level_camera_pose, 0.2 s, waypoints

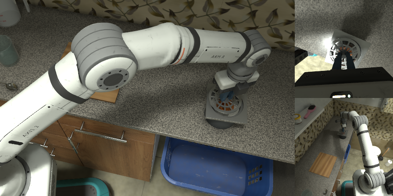R 259 742 439, 0 100 0, 95 0 31, 13. Camera 861, 2 87 50, 100 -2 0
R565685360500600500595500531013

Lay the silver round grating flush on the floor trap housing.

R567687359500600500595500531000
